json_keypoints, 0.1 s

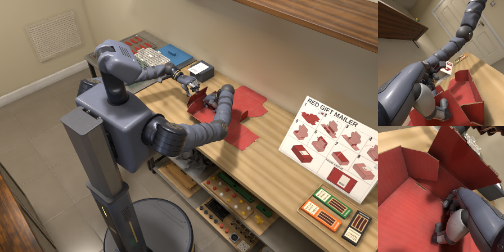R 628 9 799, 1 2 -100, 15 99 2, 23, tips 16 20 107, 17 73 108, 6 43 74, -10 40 66, -21 39 59. L 550 58 931, -6 -66 -75, 7 74 -66, 30, tips 15 -16 107, 16 -78 107, 6 -44 74, -9 -40 66, -21 -39 59. Base. Camera -437 -774 1975, 53 48 -70, 63 -77 -5
{"right": {"points": [627.2, 5.8, 919.0, 624.8, -12.6, 798.5, 631.2, 29.9, 799.6], "thumb": [15.9, 19.9, 106.5], "index": [16.5, 72.7, 107.8], "middle": [6.3, 43.3, 74.5], "ring": [-9.7, 40.0, 66.4], "little": [-21.1, 39.5, 59.3]}, "left": {"points": [556.8, 137.1, 1021.0, 551.7, 76.2, 914.7, 548.0, 39.1, 947.9], "thumb": [15.4, -15.8, 106.9], "index": [16.3, -77.6, 107.5], "middle": [6.2, -44.0, 74.1], "ring": [-9.4, -39.8, 65.7], "little": [-21.3, -39.3, 59.4]}, "base": [0.0, 0.0, 0.000]}

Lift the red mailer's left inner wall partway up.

{"right": {"points": [628.4, 7.7, 907.5, 624.2, -16.4, 787.4, 631.6, 32.5, 787.5], "thumb": [15.3, 15.5, 107.0], "index": [15.5, 78.1, 109.7], "middle": [6.3, 43.3, 74.6], "ring": [-9.6, 40.1, 65.9], "little": [-20.8, 39.5, 59.1]}, "left": {"points": [559.2, 122.6, 1019.5, 550.6, 62.1, 913.3, 545.7, 25.8, 945.7], "thumb": [15.7, -16.0, 106.5], "middle": [6.2, -43.9, 74.0], "little": [-21.1, -39.3, 60.1]}}
